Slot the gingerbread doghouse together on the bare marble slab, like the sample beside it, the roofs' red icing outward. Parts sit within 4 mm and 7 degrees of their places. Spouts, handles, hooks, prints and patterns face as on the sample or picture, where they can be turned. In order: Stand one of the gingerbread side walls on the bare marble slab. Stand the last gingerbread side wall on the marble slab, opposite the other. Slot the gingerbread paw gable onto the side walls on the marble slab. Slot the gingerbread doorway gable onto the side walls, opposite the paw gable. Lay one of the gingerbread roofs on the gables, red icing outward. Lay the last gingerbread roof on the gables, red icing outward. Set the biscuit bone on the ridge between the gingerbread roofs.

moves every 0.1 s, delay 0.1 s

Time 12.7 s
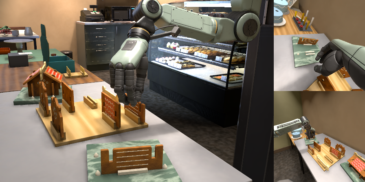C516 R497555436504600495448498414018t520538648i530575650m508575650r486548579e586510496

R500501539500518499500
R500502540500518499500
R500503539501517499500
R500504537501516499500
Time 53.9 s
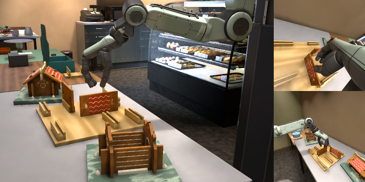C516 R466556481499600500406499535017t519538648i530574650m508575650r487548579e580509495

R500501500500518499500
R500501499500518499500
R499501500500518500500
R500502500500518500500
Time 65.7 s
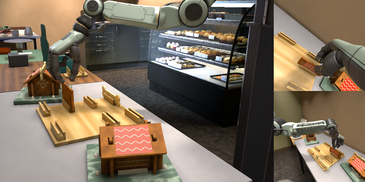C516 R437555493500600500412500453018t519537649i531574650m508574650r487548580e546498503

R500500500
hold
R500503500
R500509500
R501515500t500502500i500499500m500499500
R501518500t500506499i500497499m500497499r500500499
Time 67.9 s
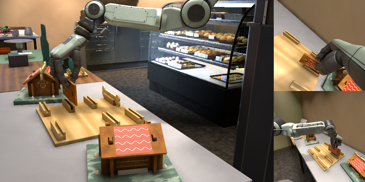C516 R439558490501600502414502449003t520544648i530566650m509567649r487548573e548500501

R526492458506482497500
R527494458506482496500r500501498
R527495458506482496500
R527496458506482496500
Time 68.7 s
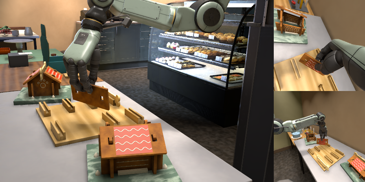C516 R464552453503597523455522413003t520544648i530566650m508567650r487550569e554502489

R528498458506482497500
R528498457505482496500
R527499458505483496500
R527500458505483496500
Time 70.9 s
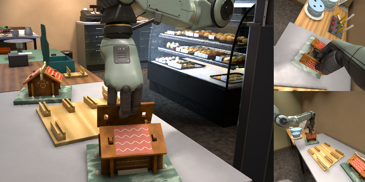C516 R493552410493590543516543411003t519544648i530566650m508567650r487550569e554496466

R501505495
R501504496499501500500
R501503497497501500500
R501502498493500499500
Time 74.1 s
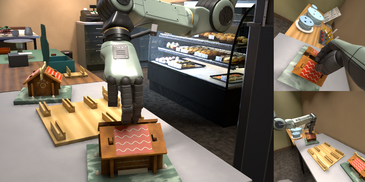C516 R495553403499600507516507401009t519543648i531570650m508572650r487550569e557500475

R500490499t501498501r500499507
R500492500m500500499r500499507
R500495500r500499505
Rt500499500i500499500r500499503
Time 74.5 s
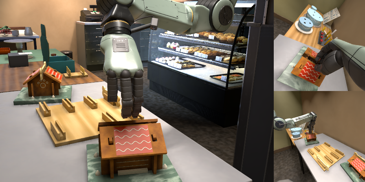C516 R494550403499600507515507401012t519541649i531572650m508572650r487549577e557500474

hold
Rr500500501
hold
R500496500
R500492502
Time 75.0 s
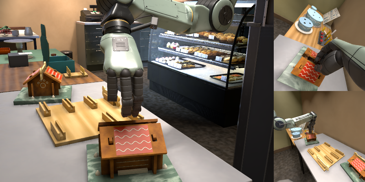C516 R495549403500600507516507401012t519541649i531571650m508572649r487548579e557500474

R499490510499503500500
R497491520499507500500
R494496533499511501500
R492502543499514501500t500499500i500502500m500501501
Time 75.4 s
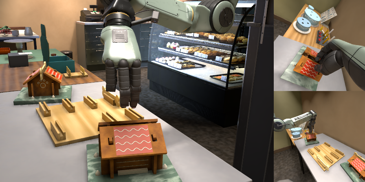C516 R493545409499600506508506401012t519541649i531571650m508572649r487548579e558501477

R492506549499515501500t500497500i500503500m500503501
R491507550499515501500m500503500
R491508549499516501500
R491509549499516500500
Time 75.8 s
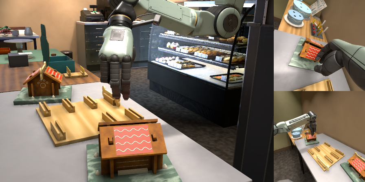C516 R489548430499600503485503401017t519538649i531574650m508575650r487548579e567506488

R492509549499516501500
R492509550499516501500
R492509550500516501500
R491510549500515501500
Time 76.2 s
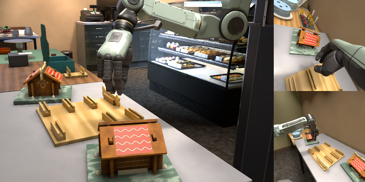C516 R485551452499600501461500408018t519538649i531574650m508575650r487548579e576509495

R491510549499515501500
R491510549499516501500
R491510549500516501500
R492511549500516501500
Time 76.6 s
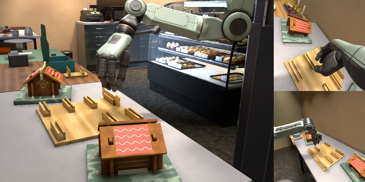C516 R481556474498600499440498420018t519538649i531574650m508575650r487548579e581510499

R492511548499516501500
R491511548499516501500
R491511548500515501500
R491511546500514501500
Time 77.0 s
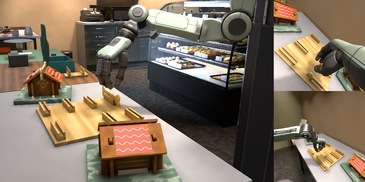C516 R478560492496600497425495434018t519538649i531574650m508575650r487548579e584510501

R492509539500513501500
R494508531500510500500
R496507520501507500500
R498505511501504501500
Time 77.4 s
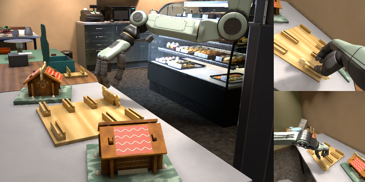C516 R475564510495600496414494450018t519538649i531574650m508575650r487548579e582510503

R499503505
hold
hold
hold
R500506499500500499500
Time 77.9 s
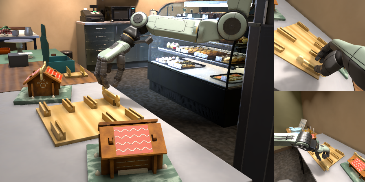C516 R474565513494600497412494453018t519538649i531574650m508575650r487548579e582510503

R500512499t500503500i500497500m500499500
R500516500i500498500
R500517500t501506498i500497499m500498499r500500499
R500512500t500503500i500497500m500498500r500500501
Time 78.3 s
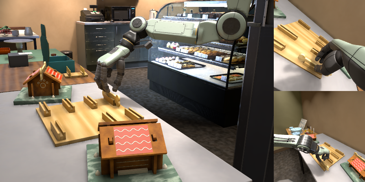C516 R474570513495600497412494453015t519540649i531572650m508574650r487548579e581509503

R500507500t500504500i500495500m500496500
Rt500501501r500500501
R500501500t500504500i500494499m500496500
Rt500499500i500499500m500496500
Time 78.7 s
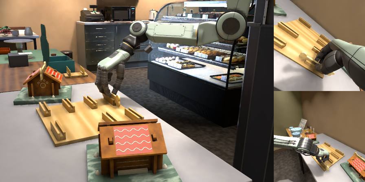C516 R474574513495600497412494453007t520544649i531568650m508571649r487548580e581509503

Rm500496501
Rt500499500m500495500
Rt500502500i500498500m499500500
Rt500507499i499496499m500499499r500500498
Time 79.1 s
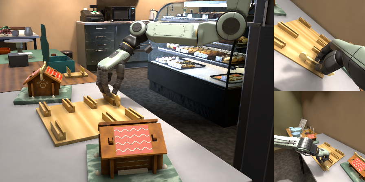C516 R474574513495600497412494453005t520542649i531567650m509566650r487548580e581509503

Rt501510497i499495498m500498498r500500496
R500501500m500496498
Rt501510497i499494498m499495498r500500496
R500501500r500500497
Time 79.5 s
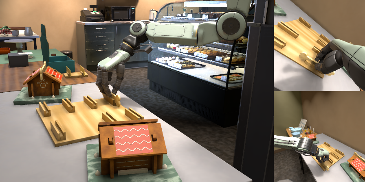C516 R474574513495600497412494453003t520545648i531566650m508567650r487548576e581509503

Rr500500497
Rr500500497
hold
R500498501r500501497
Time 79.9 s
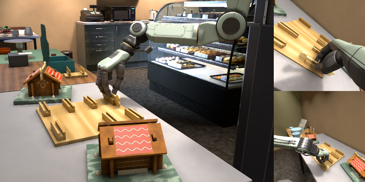C516 R474574513495600497412494453002t520545649i531566650m508566650r487549572e581509503

R500494500
R501487496500499500500r500501497
R503480488500496500500
R504476476500492500500r500501498
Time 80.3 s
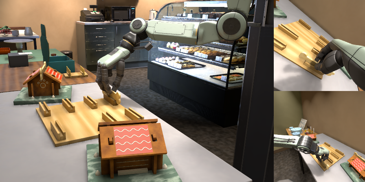C516 R474571512495600497412494452003t519545649i531566650m508566650r487550570e582510503

R506476463500488500500
R508478455499486500500r500502499
R509479451499485500500
R509480450499484500500
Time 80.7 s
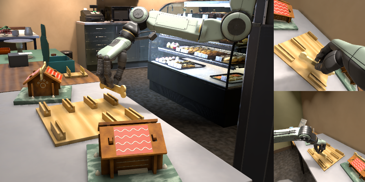C516 R477560495495600496423494437003t519545649i531566650m508566650r487551567e584510501

R508482449499483500500
R508483448499483500500
R509483448499483499500
R509484447499483499500
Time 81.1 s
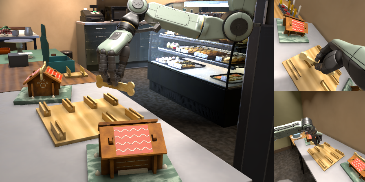C516 R481552475496600496439494421003t519545649i531566650m508566650r487552567e583510499

R508485447499483500500
R509487447499483500500
R509487447498483500500
R509489446498483499500
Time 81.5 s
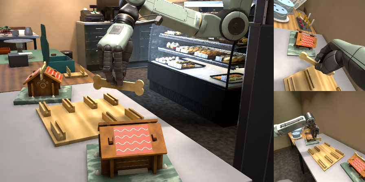C516 R486545449498600495464495407003t519545649i531566650m508566650r487552567e577509496

R508490446499483500500
R508491446499483500500
R509493445499483500500
R509497446499483500500
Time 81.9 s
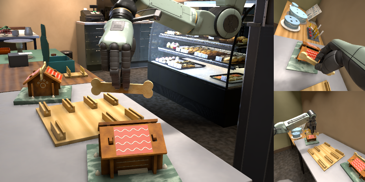C516 R490541428499600494486494401003t519545649i531566650m508566650r487552567e568507490

R509501447499483500500
R507506454498485499500
R505513464498488499500
R503515477499493500500
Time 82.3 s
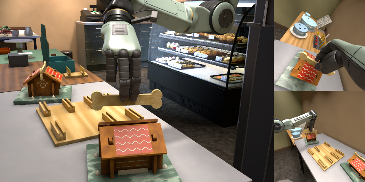C516 R494543404501600494513494401003t519545649i531566650m508566650r487552567e559502480

R502513489499497500500
R501508497
hold
R500501500
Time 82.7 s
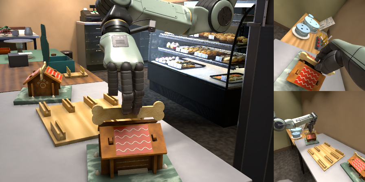C516 R495548399502600493518493402003t519545649i531566650m508566650r487552567e557501476

hold
hold
R500502500501500501500
R501504500
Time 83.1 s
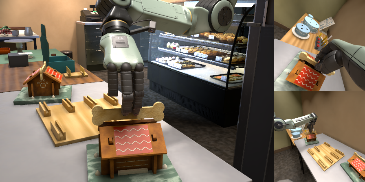C516 R495548399502600493517493402003t519545649i531566650m508566650r487552567e557501476

R501506499501501500500
R501507499502501500500
R500507499
R500506500
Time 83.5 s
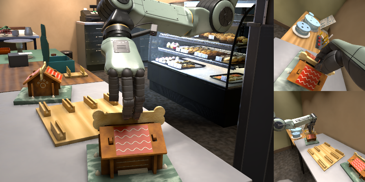C516 R495550399501600495517495402003t519545649i531566650m508566650r487552567e558501476

R500504500
R500503500
R500501500
hold
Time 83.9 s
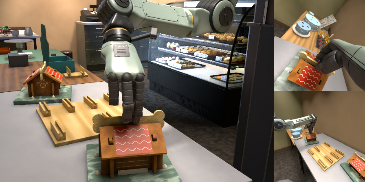C516 R495553399501600496517496402003t519545649i531566650m508566650r487552567e558501476

hold
Rt500507498i499496499m500496498
R500501501t500502499i500499499m500499499
Rt500499500i500501500m500501500
hold
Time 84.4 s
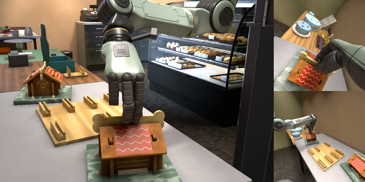C516 R495553399501600496517496402003t519544649i531566650m508567650r487552567e558501476

Ri500501500m500501500
Rt500499500i500501500m500501500
Rt500497500i500503500m500503500
Rt500496500i500503500m500503500
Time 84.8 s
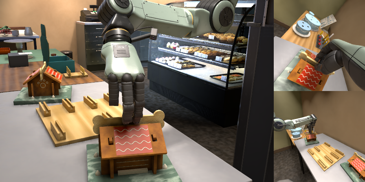C516 R495553399501600496517496402006t519543649i531568650m508568650r487552567e558501476

Rt500498500i500504500r500498503
R500498500i500502500r500497507
R501494500t500501500r500497508
R502487501r500499507
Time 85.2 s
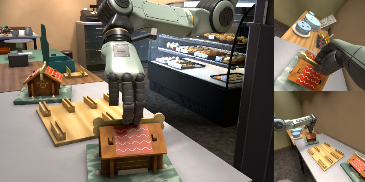C516 R495553399501600496517496402013t519540649i531571650m508571650r487551569e558501476

R504480503r500500505
R509474508t500497500i500503500m500504500r500500504
R515471515t500493500i500507500m500507500
R520470519t500490500i500510500m500510500
